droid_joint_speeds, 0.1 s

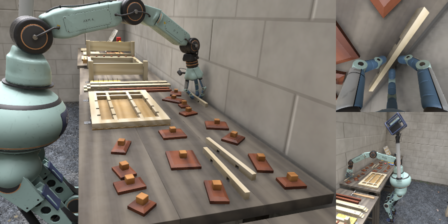R joints -17 62 50 -8 48 20, 681 203 25, 22 0 -97, 97 3 22, 31, tips 0 -23 147, 20 12 147, -21 12 147. Torso joints 270. Base. Camera 128 -1072 388, 29 90 -32, 96 -29 4

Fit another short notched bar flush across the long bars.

[0.00, 0.00, 0.02, 0.00, -0.02, 0.00, 0.84, 0.000, 0.016, -0.002, -0.016, -0.009, -0.007, 0.014, -0.010, -0.006, 0.000, 0.000, 0.000, 0.00]
